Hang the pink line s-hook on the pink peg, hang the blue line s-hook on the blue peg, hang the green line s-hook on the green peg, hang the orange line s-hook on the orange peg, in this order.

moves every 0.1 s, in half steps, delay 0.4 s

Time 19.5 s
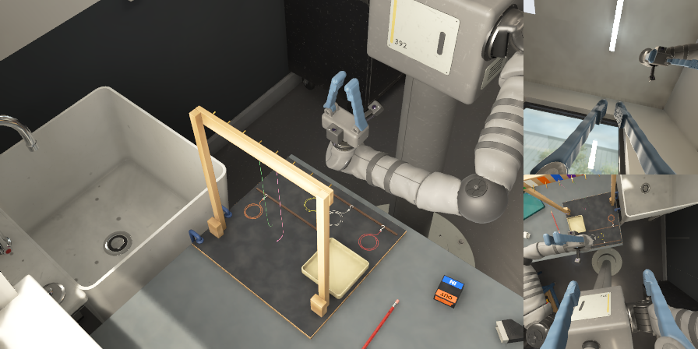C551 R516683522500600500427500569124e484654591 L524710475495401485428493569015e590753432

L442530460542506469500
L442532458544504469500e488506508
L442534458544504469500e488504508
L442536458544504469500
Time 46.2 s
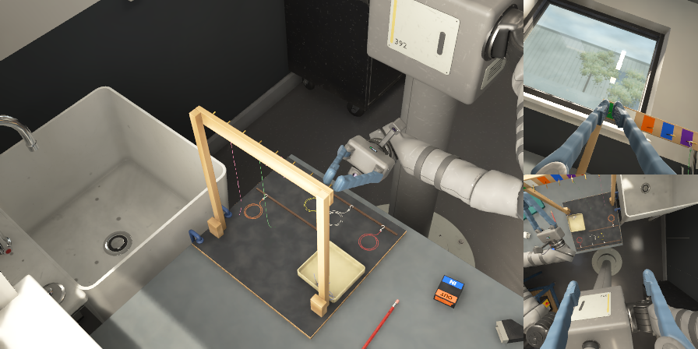C551 R516683523500600500427500569124e484654591 L516729428447455428427481565007e613743421

hold
hold
hold
hold
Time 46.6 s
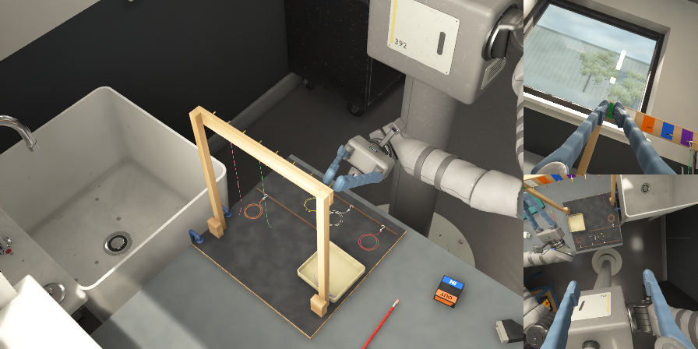C551 R516683523500600500427500569124e484654591 L516729427447455428427481565007e613743421

hold
hold
hold
hold
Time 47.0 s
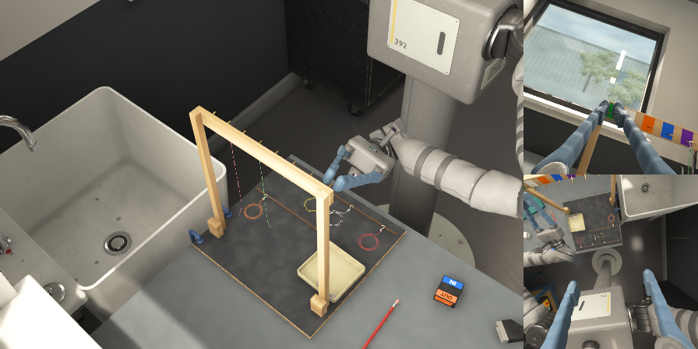C551 R516683523500600500427500569124e484654591 L516729427447455428427481565007e613743421

hold
hold
hold
hold
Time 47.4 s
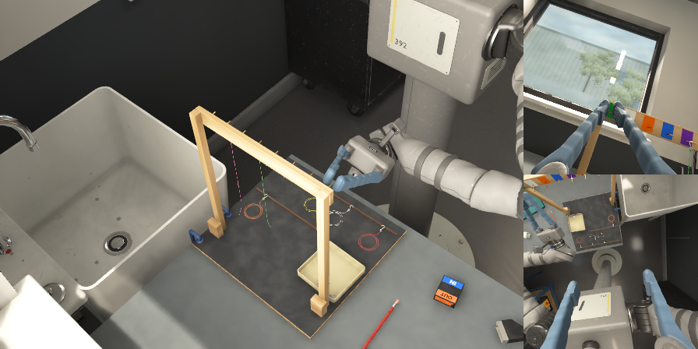C551 R516683523500600500427500569124e484654591 L516729428447455428427481565007e613743421

hold
hold
hold
hold
